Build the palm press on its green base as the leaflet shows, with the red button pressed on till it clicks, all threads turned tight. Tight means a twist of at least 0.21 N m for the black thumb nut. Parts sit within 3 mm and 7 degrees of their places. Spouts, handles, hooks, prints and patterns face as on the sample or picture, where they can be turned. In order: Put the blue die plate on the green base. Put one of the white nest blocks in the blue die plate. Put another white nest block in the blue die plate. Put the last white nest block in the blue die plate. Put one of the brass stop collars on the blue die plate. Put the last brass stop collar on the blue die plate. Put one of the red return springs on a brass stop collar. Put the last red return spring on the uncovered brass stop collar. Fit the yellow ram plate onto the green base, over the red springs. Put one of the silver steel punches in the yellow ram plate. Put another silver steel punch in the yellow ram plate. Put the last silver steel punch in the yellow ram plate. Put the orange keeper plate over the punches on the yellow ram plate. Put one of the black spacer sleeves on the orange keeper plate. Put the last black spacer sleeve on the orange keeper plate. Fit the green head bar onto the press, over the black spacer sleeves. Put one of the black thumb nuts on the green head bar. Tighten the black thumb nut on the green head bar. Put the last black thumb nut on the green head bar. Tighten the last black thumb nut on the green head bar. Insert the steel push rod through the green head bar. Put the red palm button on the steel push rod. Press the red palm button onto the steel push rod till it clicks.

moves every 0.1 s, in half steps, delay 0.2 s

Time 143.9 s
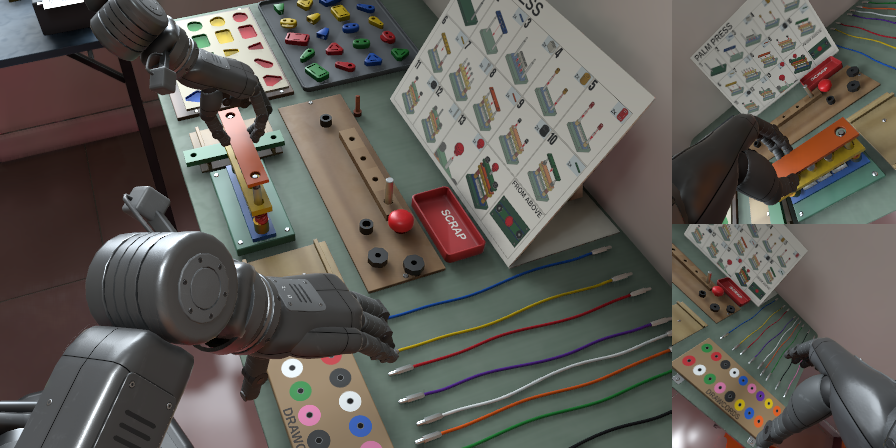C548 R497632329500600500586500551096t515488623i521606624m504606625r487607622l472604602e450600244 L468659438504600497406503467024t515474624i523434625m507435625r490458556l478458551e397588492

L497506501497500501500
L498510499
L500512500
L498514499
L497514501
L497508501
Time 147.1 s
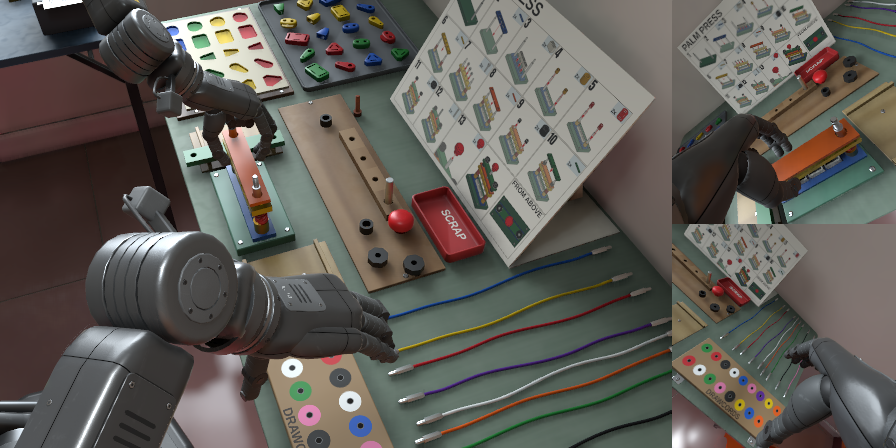C548 R497632329500600500586500551096t515488623i521606624m504606625r487607622l472604602e450600244 L468667437503600496406502467035t515479624i524429626m507428626r490460561l478460555e399593493

L521452536500502500500r500500502
L534470556500506500500r500500502
L545490572502512501500m499500499
L549510580502522501500e476530513
L552522583503530499500e485534511
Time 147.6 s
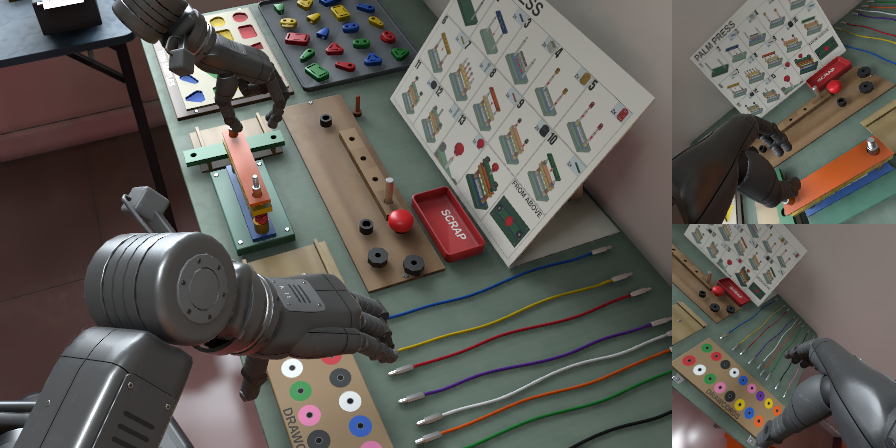C548 R497632329500600500586500551096t515488623i521606624m504606625r487607622l472604602e450600244 L475659449502600497404501472035t515479624i524429626m507428626r490460565l479461559e392592495

L554532586503536499500
L551538584503538499500
L551548581504538501500
L548552575504536501500
L542554563504534498500
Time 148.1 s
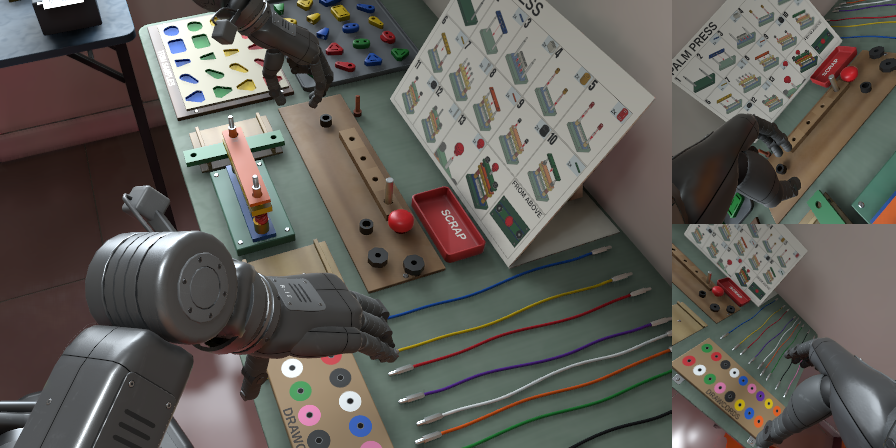C548 R497632330500600500586500551096t515488623i521606624m504606625r487607622l472604602e450600244 L489668471500600498400500503035t515478624i524429626m506428625r490460566l479460559e393599496

L531556551504528498500
L516548530503516499500
L506536512
L501518503501502498500
hold
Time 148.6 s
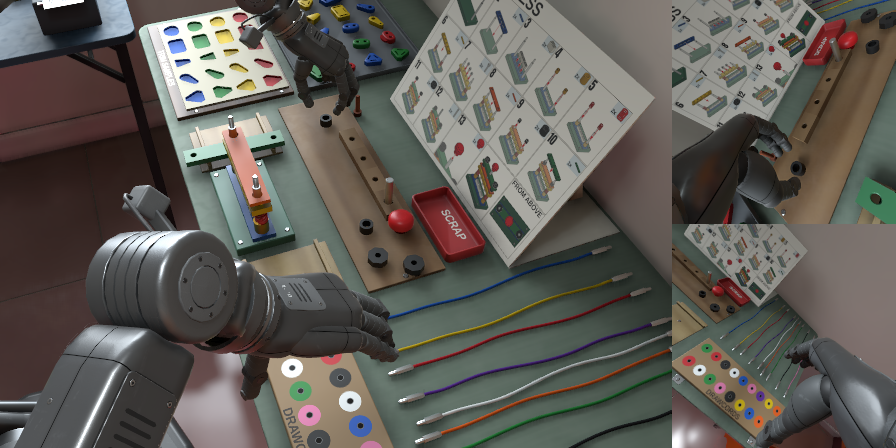C548 R497632330500600500586500551096t515488623i521606624m504606625r487607622l472604602e450600244 L497682483499600500403499523035t515478624i524429626m506428625r490460566l479460559e401608495

hold
L498498499
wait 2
L498508499t500499500i500501500
L498518499t500492499i500505499m500503500r500500499e509502497
L500522500t500498500i500502500m500501500r500500501
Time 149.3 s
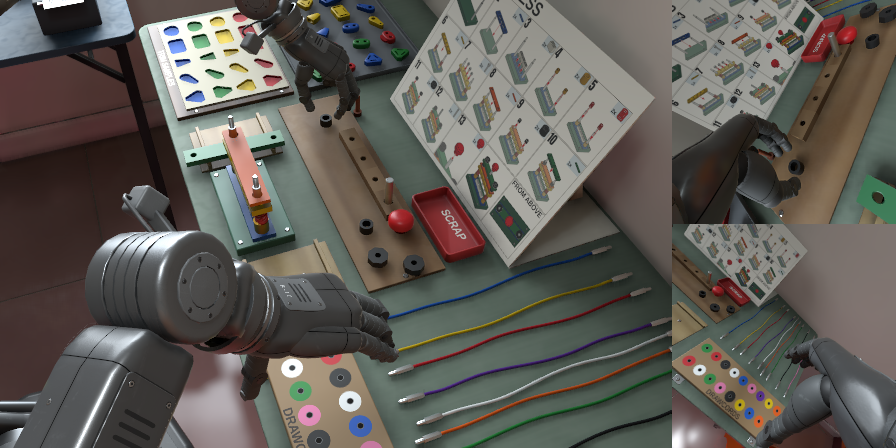C548 R497632330500600500586500551096t515488623i521606624m504606625r487607622l472604602e450600244 L497683483500600500403500523035t515478624i524429626m506428625r490460566l479460559e401609495

L500518500t500494499i500504499m500503499r501500500
L498512499t501486497i499507499m500507498r500500498l500500498
L498502499t500501500i500499500m500501500r500500501l500501500
Lm500499501r500500501
Lt499509502l500500501
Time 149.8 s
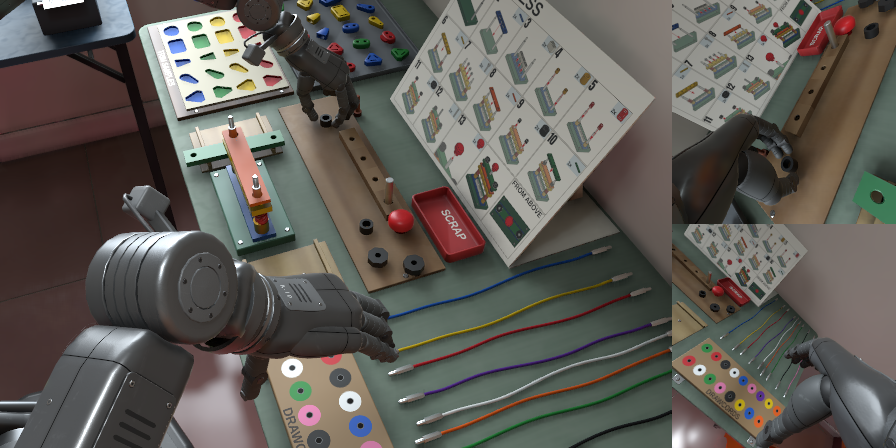C548 R497632330500600500586500551096t515488623i521606624m504606625r487607622l472604602e450600244 L497688483500600500403500524018t516467623i523436625m506433624r490460565l479460558e402611494

Lt500501501i500502500m500501501
Lt500496500i500504500m500504500
Lt500495500i500504500
Lt500495500i500504500m500505500
Li500504500m500504500
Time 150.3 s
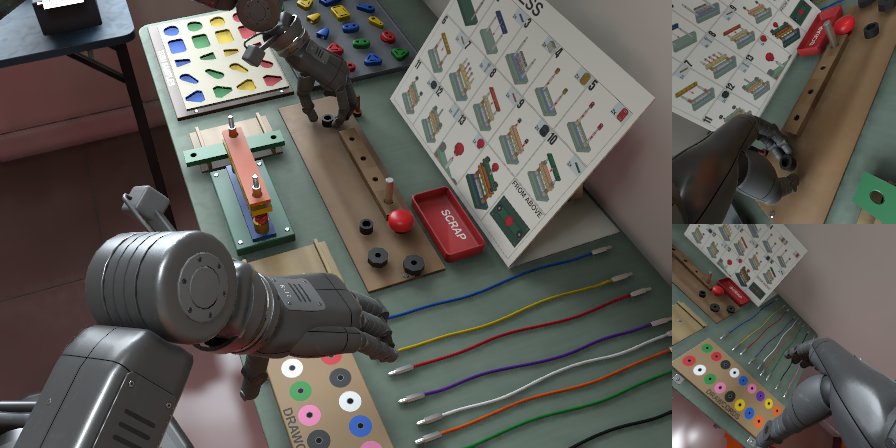C548 R497632330500600500586500551096t515488623i521606624m504606625r487607622l472604602e450600244 L497688483500600500403500524023t515472624i524434625m506434625r490460566l478461559e402611494

Lt500497500i500504500m500504500
Lt500496500i500504500m500505500
Lt500501500i500504500m500499500
Li500503500m500499500
Lt500494498i500501499m500503498r500500499
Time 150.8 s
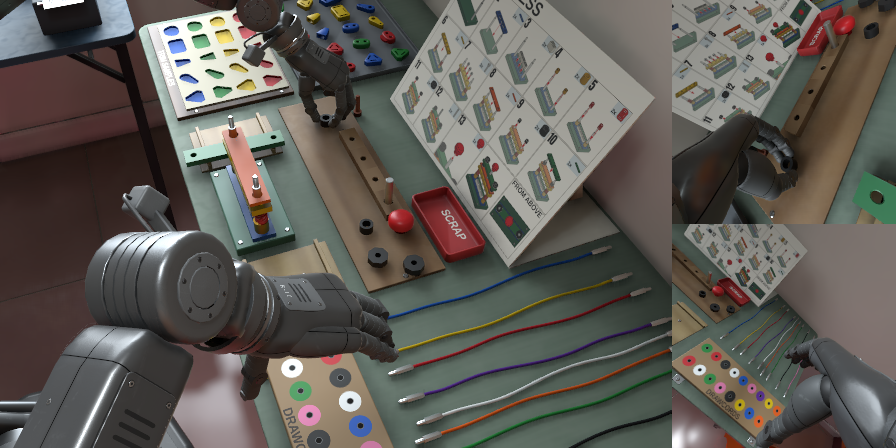C548 R497632330500600500586500551096t515488623i521606624m504606625r487607622l472604602e450600244 L497688483500600500403500524015t515469625i524439625m506438626r490460566l478461559e402610494

Lt501487497i499503499m500506498r500500497l501500498
Lt501489498i499502499m500505499
L498496499t501493498m500503499r500500497l501500497
L496484492t500492498i499504499m500505499r500500497
L493470483500502500500t501491497i499505498m500506498l500500498
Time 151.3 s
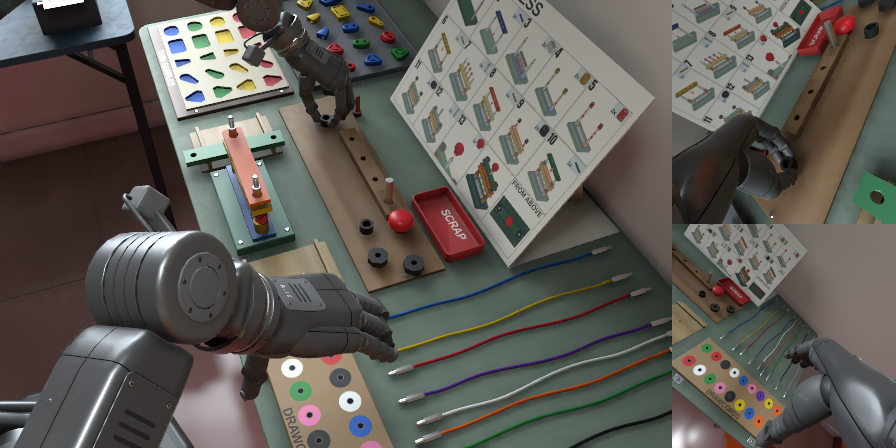C548 R497632330500600500586500551096t515488623i521606624m504606625r487607622l472604602e450600244 L497688483500600500403500524013t515467624i524440625m506438625r491460564l479461557e402610494

L486454464500510500500r499500497l500500498
L478446444500518500500t501490497r499500497l500499498
L475438427500524500500l500499498
L472440417500528500500r500499497l500499498e490470500
L469442415499530502500t501488497m500506497l500499498e493474500
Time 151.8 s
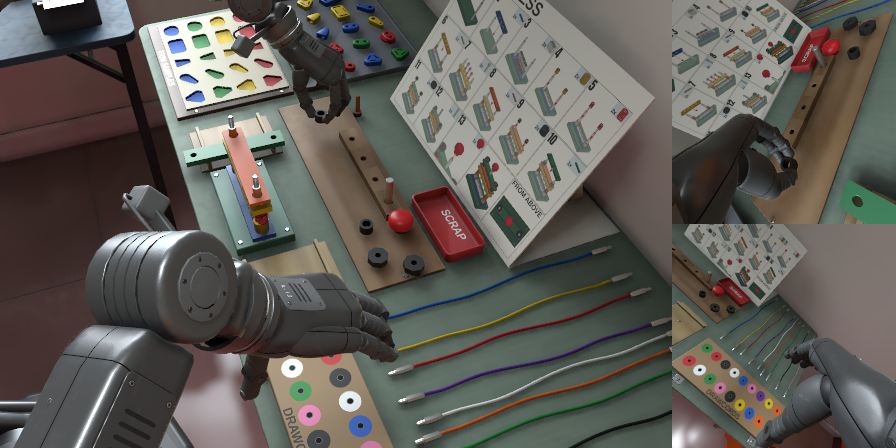C548 R497632330500600500586500551096t515488623i521606624m504606625r487607622l472604602e450600244 L494678474500600500405500532013t515467624i523440625m506439626r490460560l479460554e398605495

L468444412499530502500t501487496i499506498m500507497l500499498e496482499
L468446412500530500500t501486496r500499499e499480497
L467448411500530500500r500499499l500499499
L466450408499530502500
L467454407499530502500
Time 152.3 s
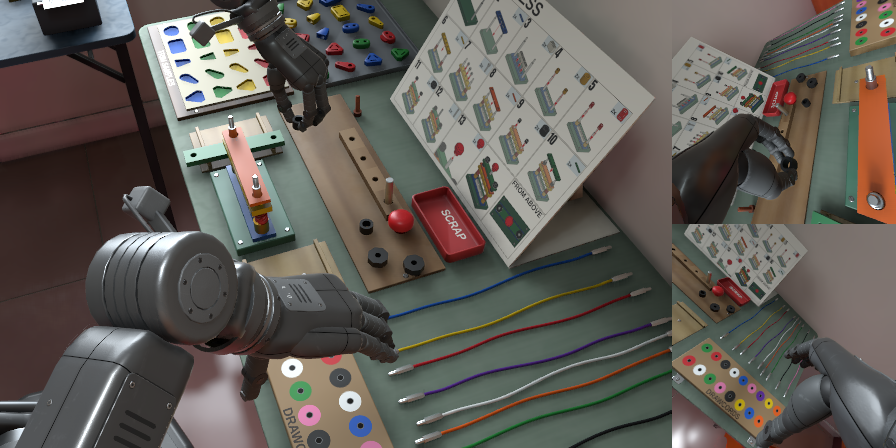C548 R497632330500600500586500551096t515488623i521606624m504606625r487607622l472604602e450600244 L486663450500600501418500557012t516467624i523440625m506439625r490459557l478459551e397599495

L468456405497530501500r500499499
L468464410498530499500e526476487
L469478418500524500500
L473490430500516500500
L484508457
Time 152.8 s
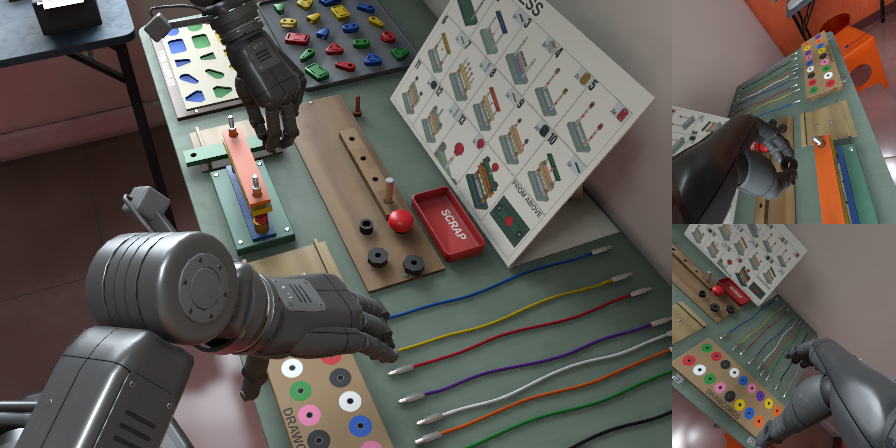C548 R497632329500600500586500551096t515488623i521606624m504606625r487607622l472604602e450600244 L477653426501600500437500577012t516467624i523440625m506439625r490457556l478458551e403593492

L491520482499502502500
L495516497
hold
hold
hold
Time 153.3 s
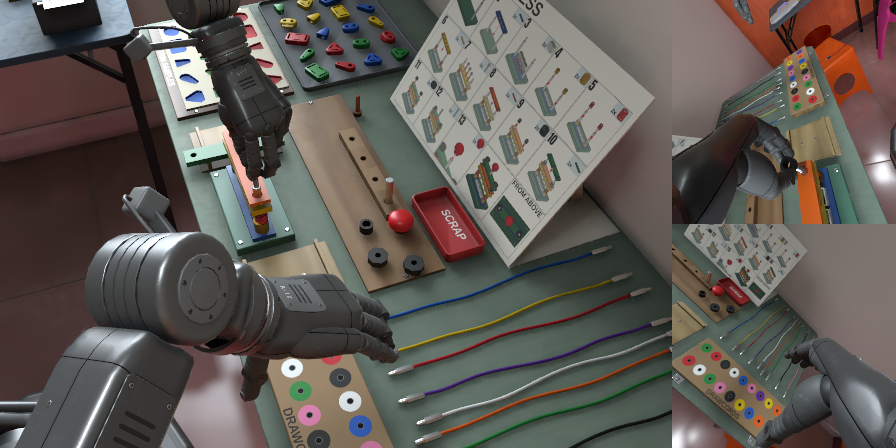C548 R497632329500600500586500551096t515488623i521606624m504606625r487607622l472604602e450600244 L474655418499600500441499580012t516467624i523440625m506439625r490457556l478458551e406594490

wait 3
L500500500
L500502500499500497500
L499510502t501487496m499508497
L499518502
L497528501
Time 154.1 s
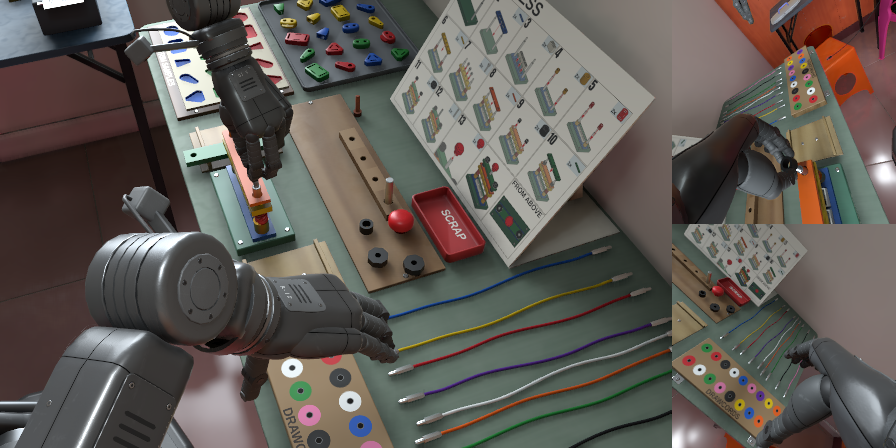C548 R497632329500600500586500551096t515488623i521606624m504606625r487607622l472604602e450600244 L475656418501600500441500580012t516467624i523440625m506439625r490457556l478458551e406594491

L497532501
L498532499
L498528499e511506495
L499516502
hold
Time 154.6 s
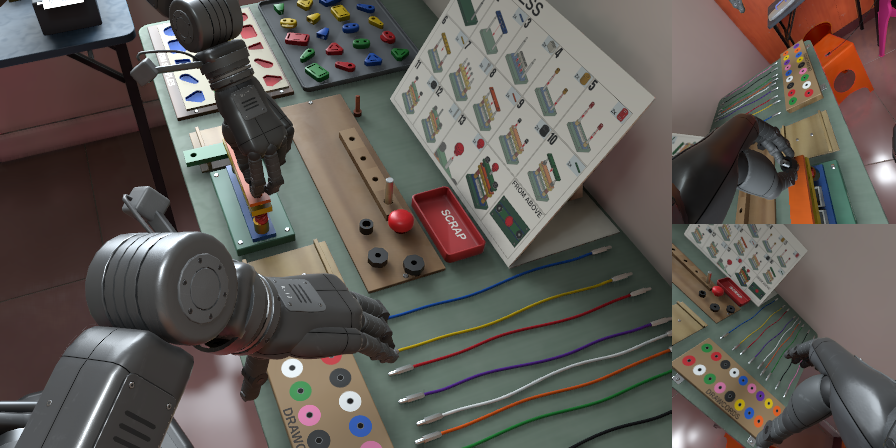C548 R497632329500600500586500551096t515488623i521606624m504606625r487607622l472604602e450600244 L474665418500600500441500581012t516467624i523440625m506439625r490457556l478458551e407597491

hold
hold
Lt500493498i500503499m500504498
L498498499t499500500i500501500m500501500
Lt500501500i500499500m500499500
Lt500501500i500498500m500498500
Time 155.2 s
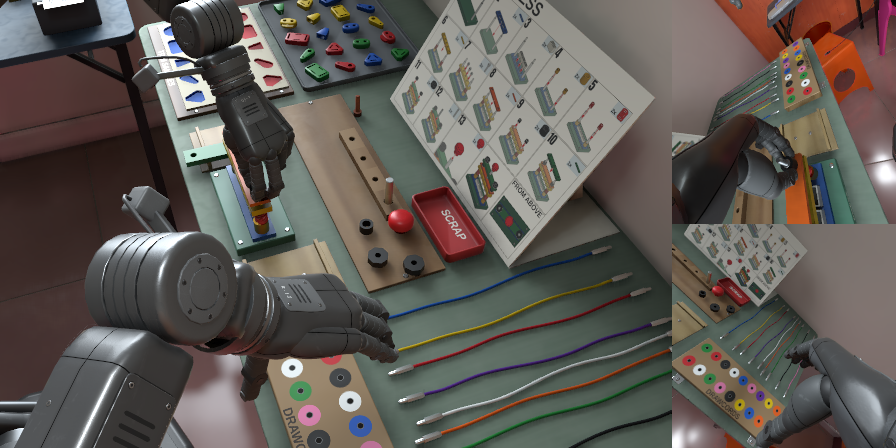C548 R497632329500600500586500551096t515488623i521606624m504606625r487607622l472604602e450600244 L475665418501600500441500580013t516468624i524440625m506439625r490457556l478458551e407597490

Lt500501500i500497500m500497500
Lt500502500i500497500m500497500
Lt500507500i500493500m500493500r500500503l501502502
Lt500506500r500501504l500501503
Lr500502507l501502506
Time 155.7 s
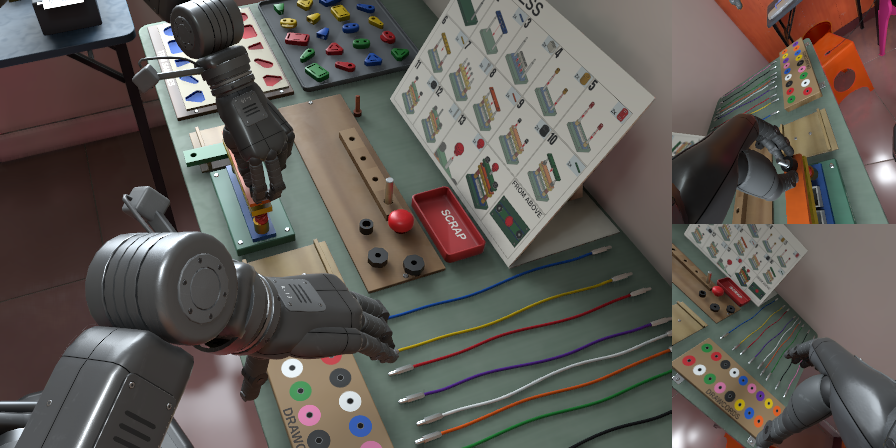C548 R497632329500600500586500551096t515488623i521606624m504606625r487607622l472604602e450600244 L475665418501600500441500580021t516471625i524436625m506435625r490457556l478458551e407597490

Ll500501504
Lm501500500r500500504
Lr500500502l500500502
L499490502r500500502
L502478501
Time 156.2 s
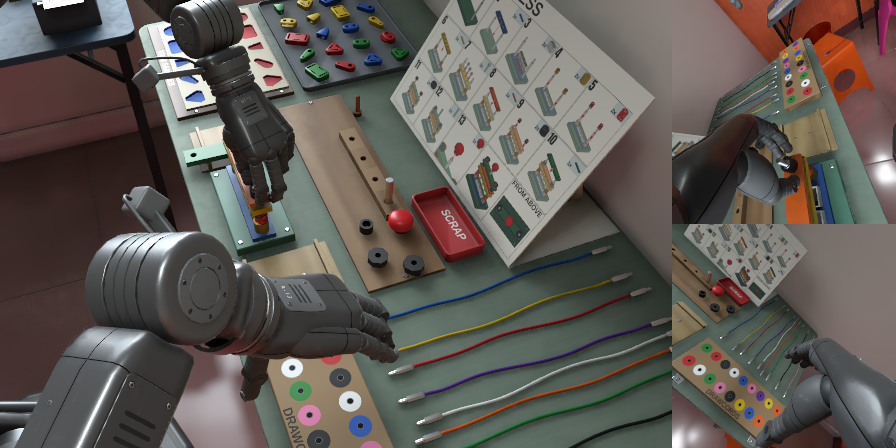C548 R497632329500600500586500551096t515488623i521606624m504606625r487607622l472604602e450600244 L475665418501600500441500580030t515476625i524431625m506430625r490459564l478460557e407597490

L516468501500504500500r500500502l500500501
L538466502500510500500
L563478504500514500500
L582496508500518500500l501500501e562516467
L592514508500522500500
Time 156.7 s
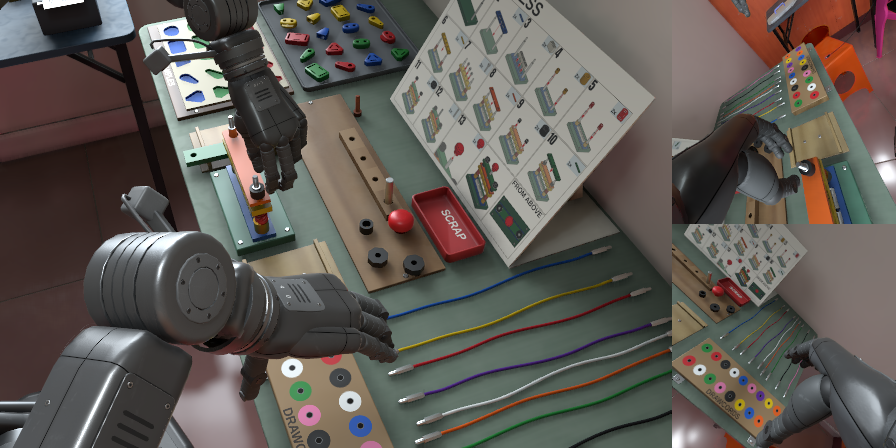C548 R497632329500600500586500551096t515488623i521606624m504606625r487607622l472604602e450600244 L483659418500600500446500584030t515476625i524431625m507431625r490459566l478460559e412598488

L592526508500522500500
L585540508500522500500l500501500
L579552509501522498500
L563564507501520498500e559550443
L543570505501516498500e540546452
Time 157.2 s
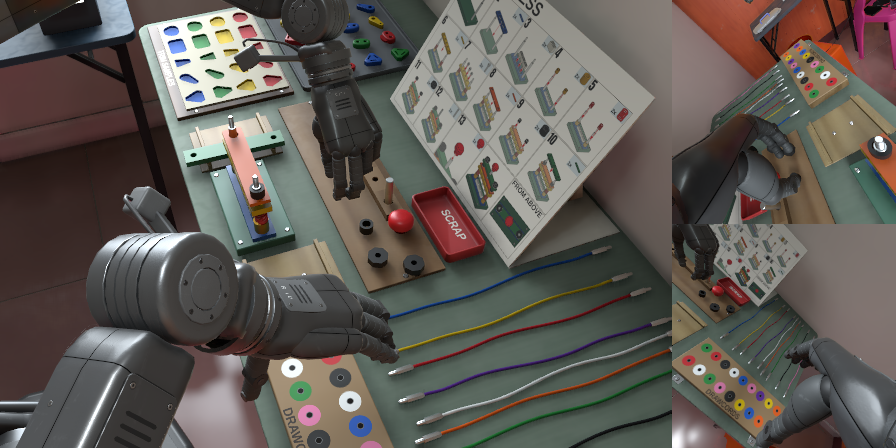C548 R497632329500600500586500551096t515488623i521606624m504606625r487607622l472604602e450600244 L507668420499600500464500593030t515476625i524431625m507431625r490459566l479461559e431609475

L524562504499510497500e526540467
L508544503e510528485
L499526502501500498500e503518495
hold
L499498502
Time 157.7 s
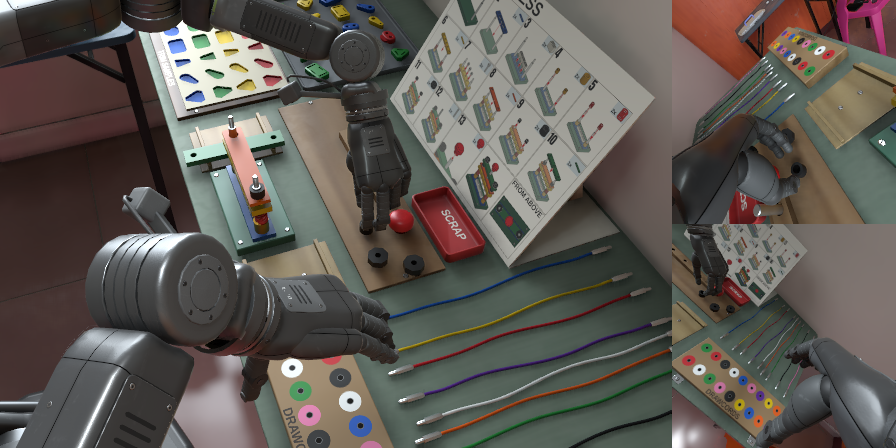C548 R497632329500600500586500551096t515488623i521606624m504606625r487607622l472604602e450601244 L513683421500600500472500596030t515476625i524431625m507431625r490459566l479461559e438618467

hold
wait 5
L496498502
hold
hold
hold
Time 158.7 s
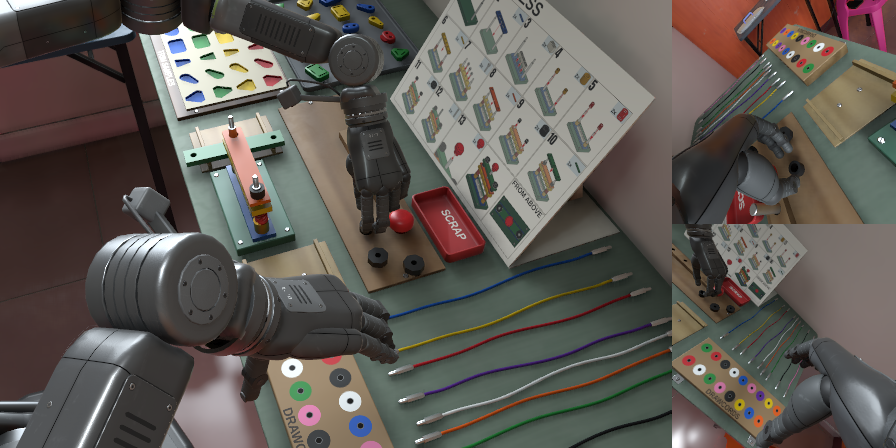C548 R497632329500600500586500551096t515488623i521606624m504606625r487607622l472604602e450601244 L513683421500600500472500596030t515476625i524431625m507431625r490459566l479461559e437619468

L499508502
L499518502
L499522502
L499520502
L497512501
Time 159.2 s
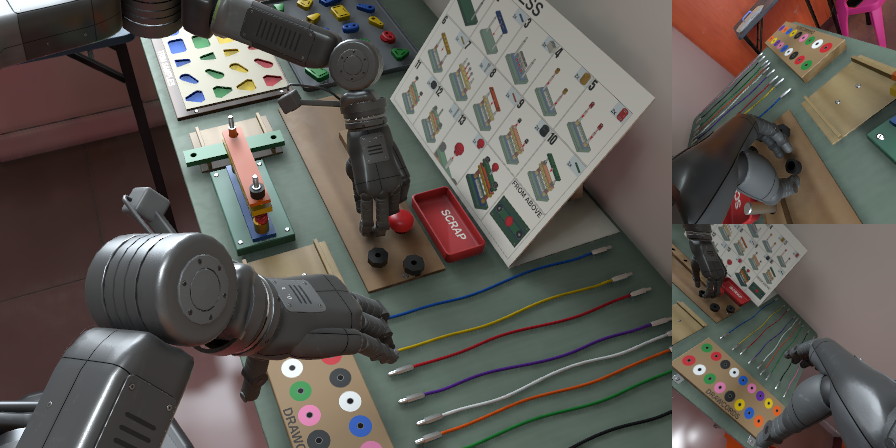C548 R497632329500600500586500551096t515488623i521606624m504606625r487607622l472604602e450601244 L513686421500600500472500596030t515476625i524431625m507431625r490459566l479461559e438621467

hold
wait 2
Lt500494500i500504500m500505500
hold
Li500504500m500505500
Lt499495500i500504500m500505500
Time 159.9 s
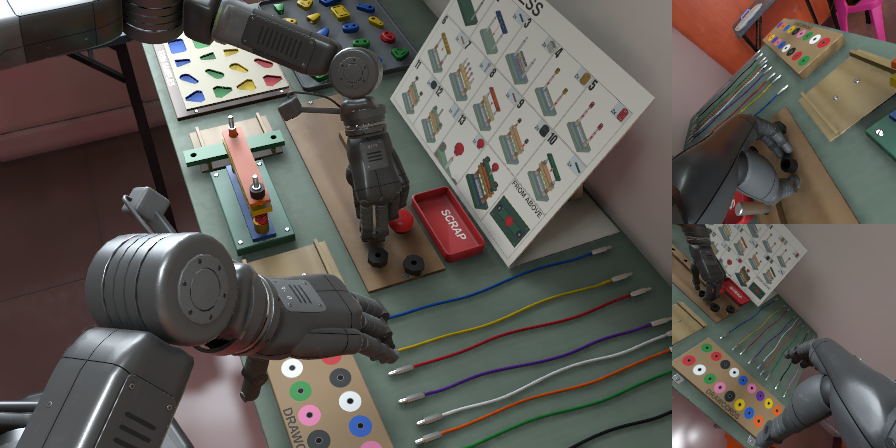C548 R497632329500600500586500551096t515488623i521606624m504606625r487607622l472604602e450601244 L513688421500600500472500596025t516473625i524433625m507433625r490459566l479461559e438622467

Lt499496500i500504500m500505500
Lt500495500i500504500m500505500
Lt500500499i500504500m500501499
Lt500500499i500504500
Lt500494499i500501500m500503499
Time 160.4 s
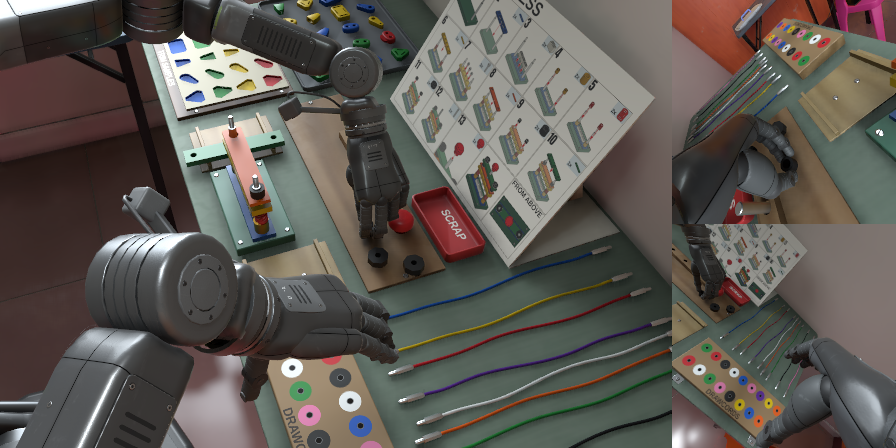C548 R497632329500600500586500551096t515488623i521606624m504606625r487607622l472604602e450601244 L513688421500600500472500596015t515468625i524438625m507439626r490459566l479461559e438622467

Lt501488497i499501499m499506498r500500498l500499499
Li499501499r500500497l501500497
Lt501489497i499504499l501499497
L496490502i499505498m500507498r500500497
L489476505r500500497l501500498
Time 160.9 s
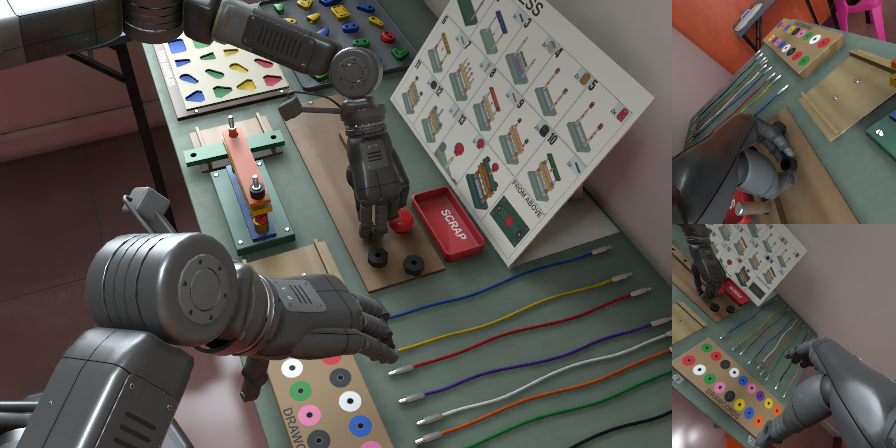C548 R497632329500600500586500551096t515488623i521606624m504606625r487607622l472604602e450601244 L513688421500600500472500596013t515466624i524438625m506439626r490459564l479461557e438622467

L475458515t500490497l500500498
L455442527t500489497r499500497l500500498e463458547
L436432536
L427432539r500500497l500499498
L422434543t500487496i499505499m500507497r500499497l500499498
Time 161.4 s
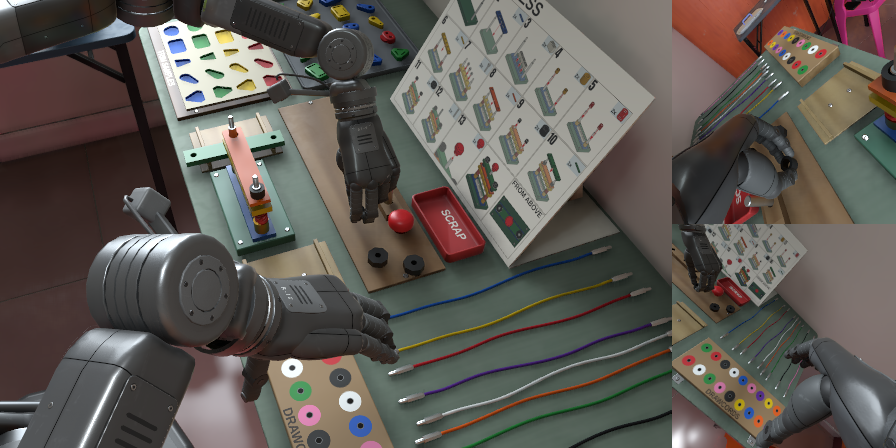C548 R497632329500600500586500551096t515488623i521606624m504606625r487607622l472604602e450600244 L506678425500600500472500596012t515467624i524439625m506439626r490459560l479460554e430614477

L423438544t500486496i499506499m500508497
L420438545t501485495i499506498m500508496l500499498e424468547
L418442545r500499499e423472541
L418446545e418482538
L415450548i499506498r500499499e413490534
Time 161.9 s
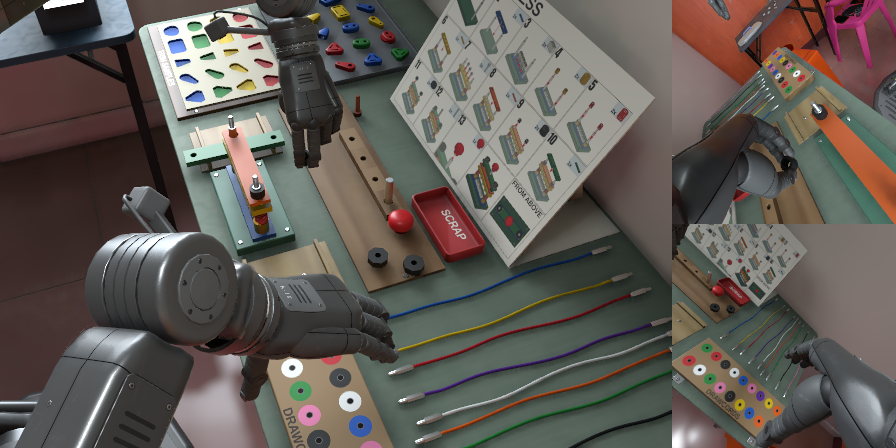C548 R497632329500600500586500551096t515488623i521606624m504606625r487607622l472604602e450600244 L486662436501600500472500596012t515466624i524440625m507439626r490459557l478459551e409605491

L419460546e419492526
L425476541
L445494530
L473514515
L489520505
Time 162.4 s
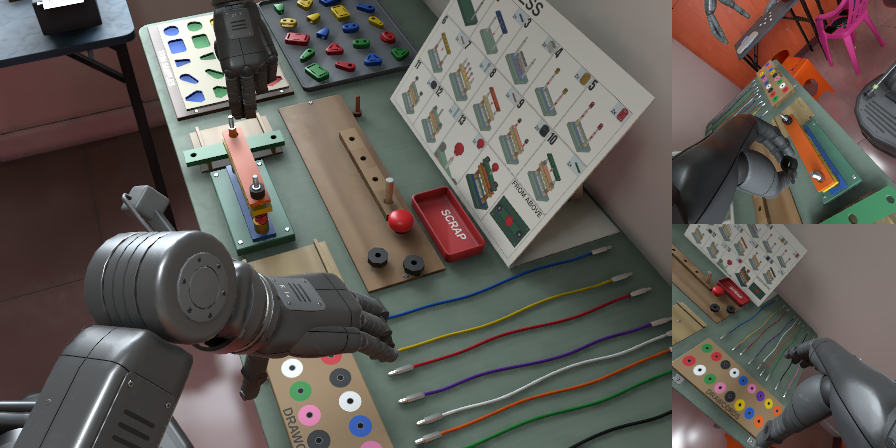C548 R497632330500600500586500551096t515488623i521606624m504606625r487607622l472604602e450600244 L465652448501600500472500596012t515466624i524439625m507439626r490458556l478459551e387604498

hold
hold
hold
hold
hold
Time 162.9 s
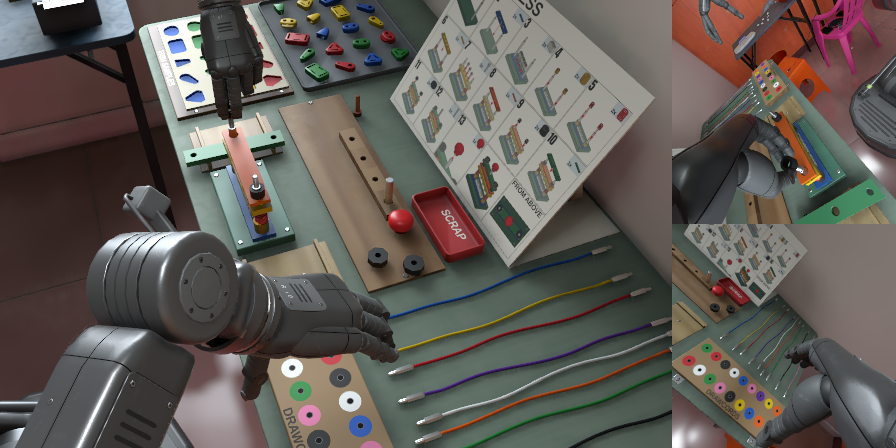C548 R497632330500600500586500551096t515488623i521606624m504606625r487607622l472604602e450600244 L463655450500600500472500596012t515466624i524439625m507439626r490458556l478459551e386606498

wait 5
L498498499
hold
Lt500486496r499499500
hold
hold
L499500502498500499500
L499504502
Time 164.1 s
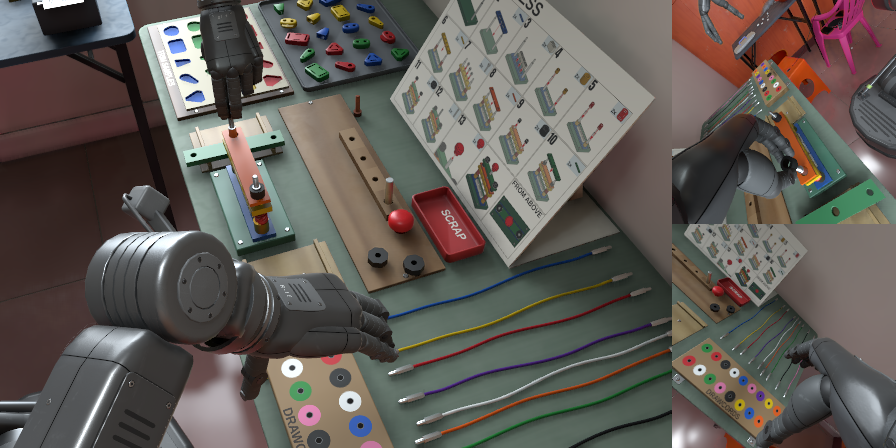C548 R497632330500600500586500551096t515488623i521606624m504606625r487607622l472604602e450600244 L463655449500600500472500596012t515466625i524439625m507439625r490457556l478459551e386606498

L499510502
L497518501
L497526501
L498532499
L498532499
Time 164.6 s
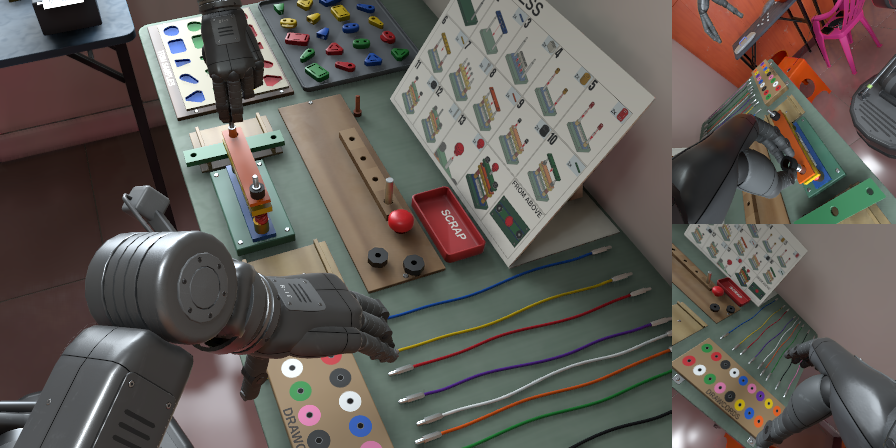C548 R497632330500600500586500551096t515488623i521606624m504606625r487607622l472604602e450600244 L463658450500600499472501596012t515466625i524439625m507439625r489457556l478459551e386607498

L498528499
L498516499
hold
hold
Lt500489497i499505499m499506498
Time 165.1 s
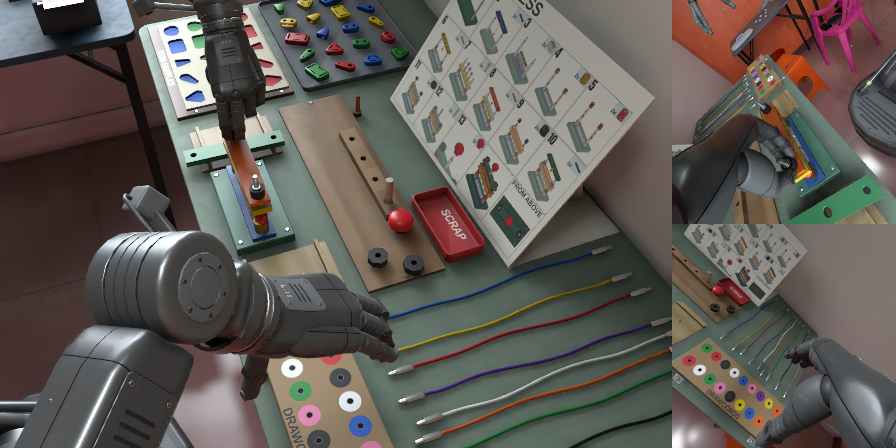C548 R497632330500600500586500551096t515488623i521606624m504606625r487607622l472604602e450600244 L463665450500600499472501596012t515466625i524439625m507439625r489457556l478459551e386609499

Lt500496499i500502499m500502499
Lt500501500i500499500m500499500
Lt500501500i500498500
Lt500502500i500498500m500498500
Lt500502500i500497500m500498500
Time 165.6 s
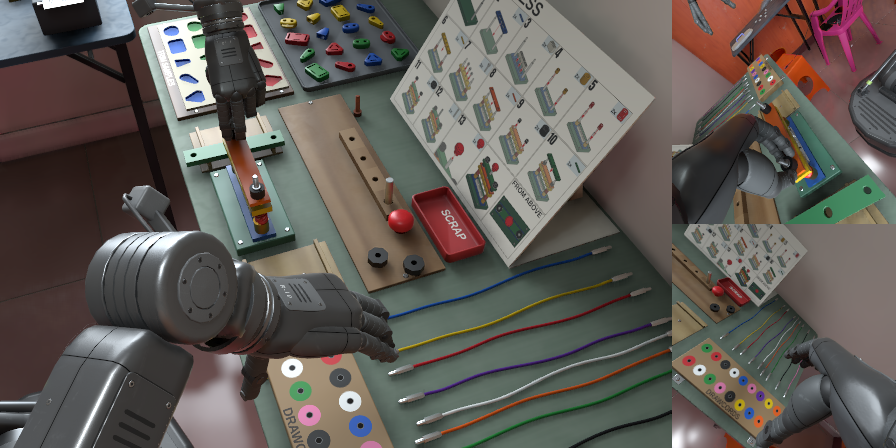C548 R497632330500600500586500551096t515488623i521606624m504606625r487607622l472604602e450600244 L463665450500600499472501596014t515468625i524439625m507438626r489457556l478459551e386609499

Lt500506500i500494500m500494500r500501501l500501501
Lt500511499i500489500m500490499r500500503
Lm500490499r500502506l500501504
Lm500494500r500501503
Lr501503504l501501506
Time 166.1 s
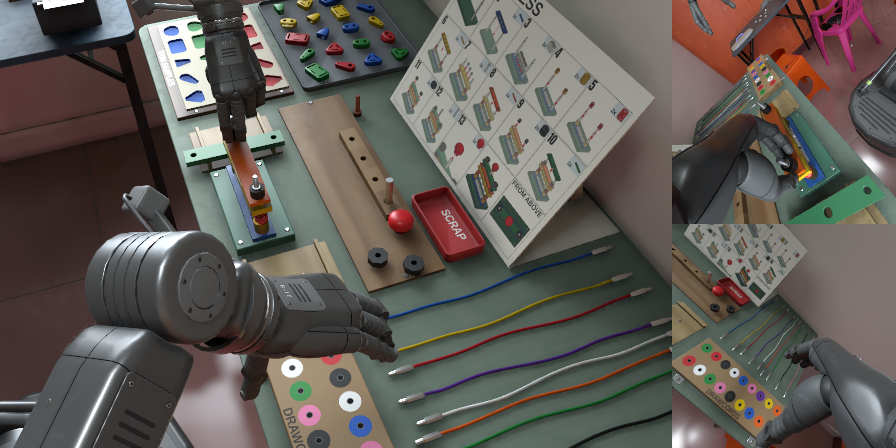C548 R497632330500600500586500551096t515488623i521606624m504606625r487607622l472604602e450600244 L463665450500600499472501596031t515476624i524430625m507430625r490458558l478459552e386609499

Lr500501505
L498496499r500501505l500500503
L497484501r500500502l500500502
L499466502r500500501
L501442503
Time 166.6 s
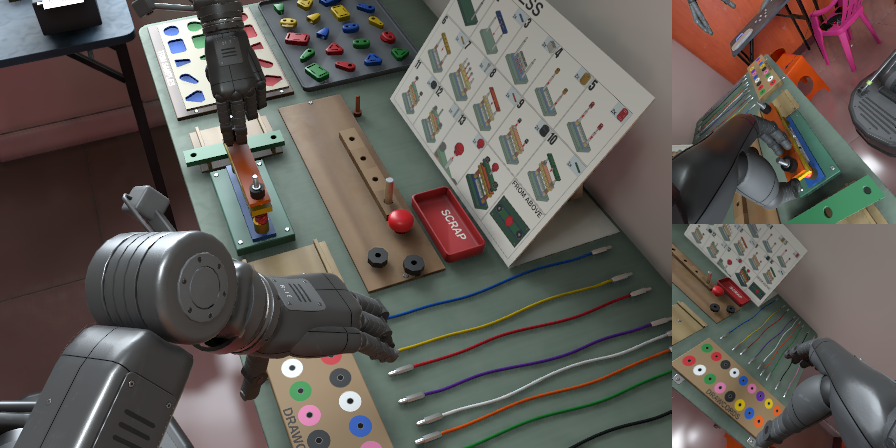C548 R497632330500600500586500551096t515488623i521606624m504606625r487607622l472604602e450600244 L463665450500600499472501596039t515480624i524426625m507426625r490460565l478460558e386609499

L500422510500498500500e496476499
L504420529e496474499
L509432550500496500500e498482499
L511468561502496501500e498490499
L509506560502496501500e503502499
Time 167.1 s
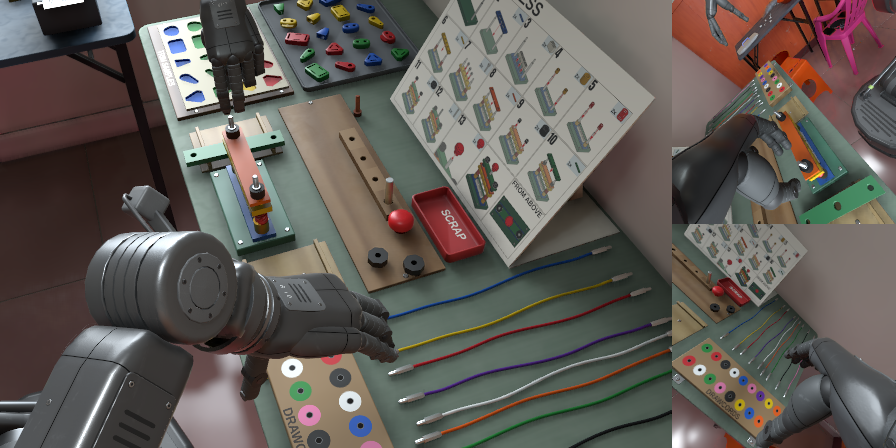C548 R497632329500600500586500551096t515488623i521606624m504606625r487607622l472604602e450601244 L464648454501600499471501596039t515480624i524426625m507426625r490460566l478461559e385604498

L506550541e502516501
L503582524500498500500e503524502
L500596510
L499596502
L498592499
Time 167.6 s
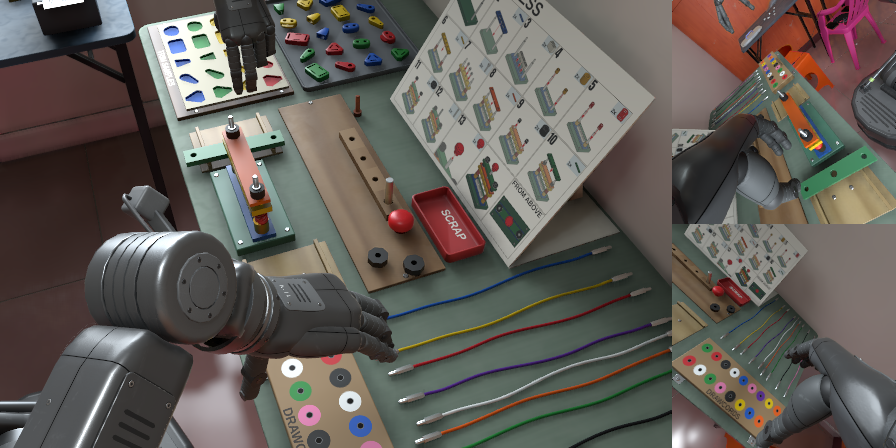C548 R497632330500600500586500551096t515488623i521606624m504606625r487607622l472604602e450601244 L466659466500600499468501595039t515480624i524426625m507426625r490460566l478461559e386608499

L498586499
L498564499
L498540499e504506498
L498518499
hold
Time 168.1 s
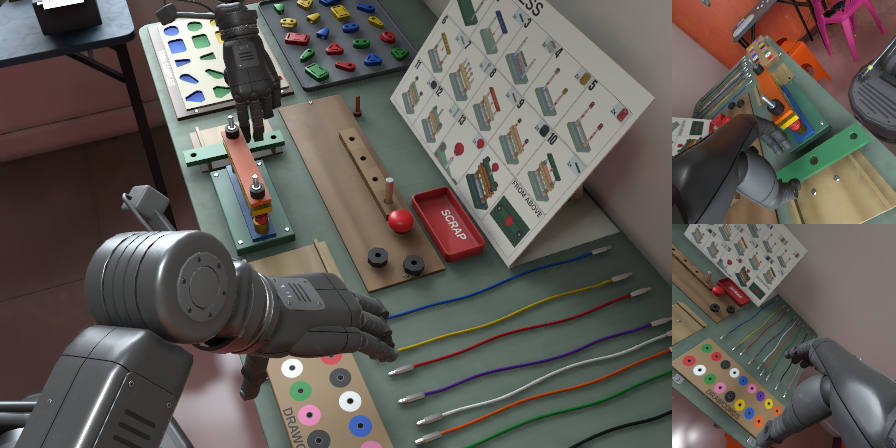C548 R497632330500600500586500551096t515488623i521606624m504606625r487607622l472604602e450601244 L466680466500600499468500595039t515480624i524426625m507426625r490460566l478461559e387614498

hold
L498498499
Li500500501
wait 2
L498508499
L500518500
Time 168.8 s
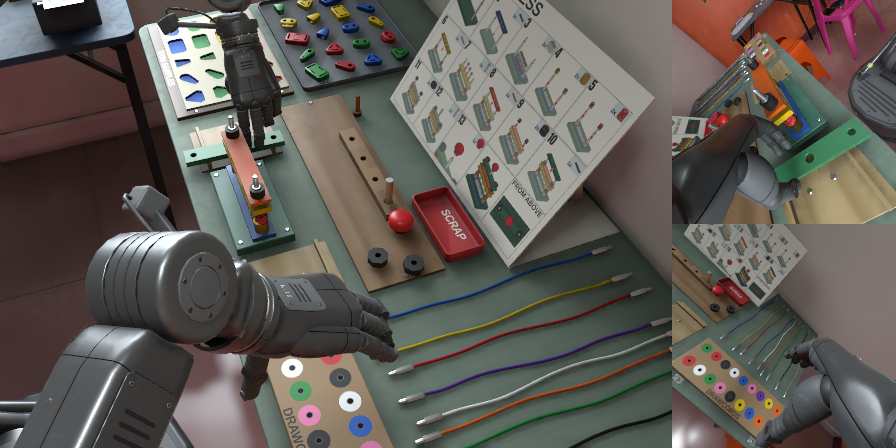C548 R497632330500600500586500551096t515488623i521606624m504606625r487607622l472604602e450600244 L466682466500600500468501595039t515480624i524426626m507426625r490460566l478461559e388614498

L499522502
L499518502503500499500
L498512499
L498502499500500500500
L498498499
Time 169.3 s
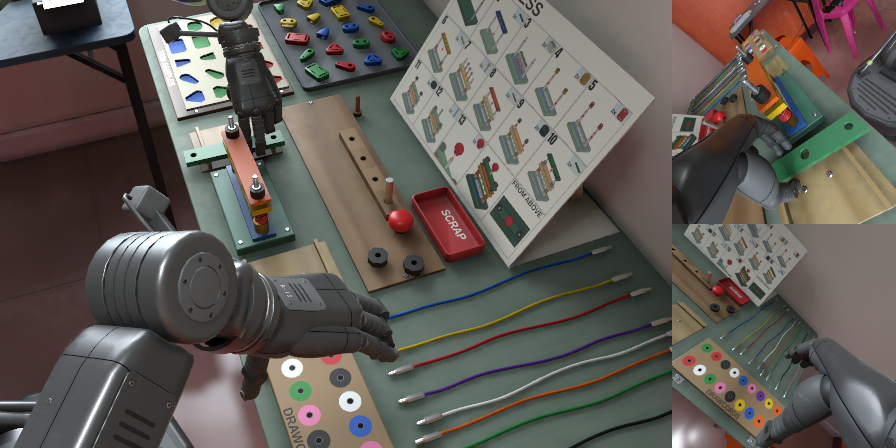C548 R497632330500600500586500551096t515488623i521606624m504606625r487607622l472604602e450600244 L466687466500600501468499595039t515480624i524426626m507426625r490460566l478461559e389616498

hold
Lt500498501i500505500m500503500
Lt500496501i500507500m500505500
Li500507500m500505500
Lt500495500i500507500m500505500
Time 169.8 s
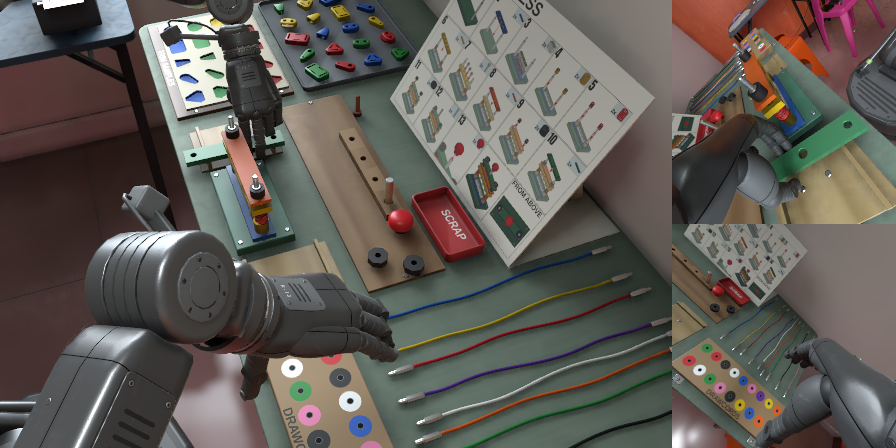C548 R497632330500600500586500551096t515488623i521606624m504606625r487607622l472604602e450600244 L466687466500600500468500595035t515479625i524430626m507429625r490460566l478461559e389616498

Lt500494500i500508500m500505500
Lt500499500i500503500m500505500
Li499501499m500506500
Lt501491498i499507498m500503499
Lt502479495i498512497m499506497r500499498l501500498
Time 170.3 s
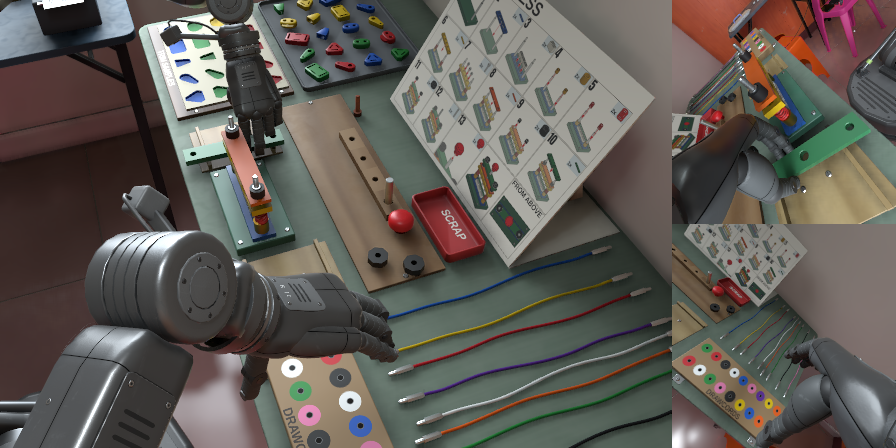C548 R497632330500600500586500551096t515488623i521606624m504606625r487607622l472604602e450600244 L466687466500600500468500595027t515477625i524435626m507435626r490460566l478461559e389616498

Lt503469490i498516495m499510495r500500497
L498494499t503468488i497517494m499512494l501499497
L498480499t504468489i497518494m499513494r500500497
L498460499t504469489r500500497l501500498
L498434499l500500498
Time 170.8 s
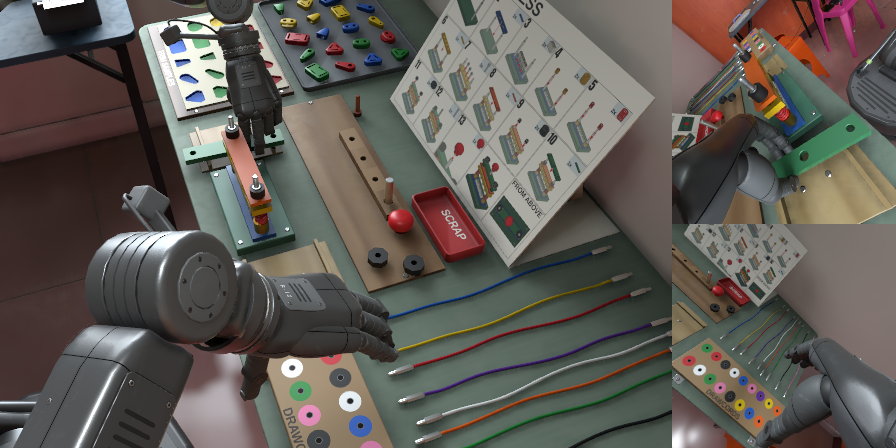C548 R497632330500600500586500551096t515488623i521606624m504606625r487607622l472604602e450600244 L466686466500600500468500595024t514475624i524436626m506435625r490460563l479460556e388615498

L498414499r500500497l500500498
L498414499500498500500e492470502
L498426499500494500500r500499497l500499498
L499446497500484500500
L499460494500474500500
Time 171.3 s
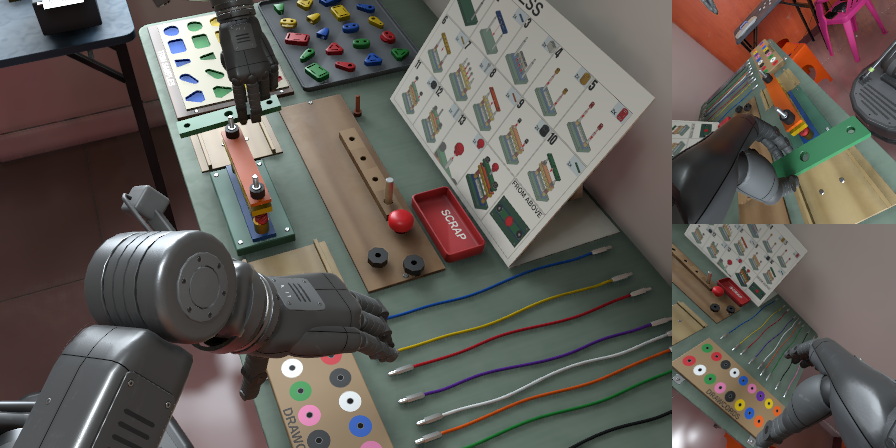C548 R497632330500600500586500551096t515488623i521606624m504606625r487607622l472604602e450600244 L466667466501600500466500594024t514475625i524436626m506435625r490460559l479460554e385609499

L499466494500468500500r500499498l500499498
L498468492499464502500
L498470489499462502500
L499470487500462500500r500498499
L499472484500462500500
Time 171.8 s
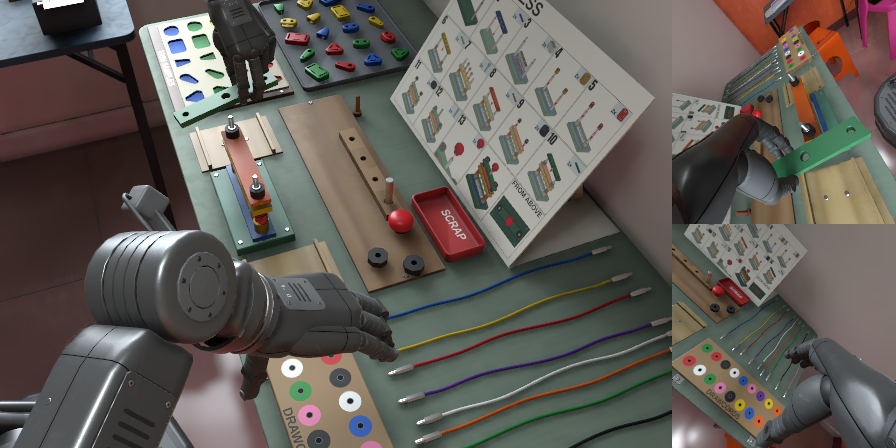C548 R497632330500600500586500551096t515488623i521606624m504606625r487607622l472604602e450600244 L466658464500600500440500580024t514475625i524436626m506435625r490459556l478458551e378608499

L498474482500462500500
L499476480500462500500
L499476477500462500500
L498478474500462500500
L498482474498462499500e497486501
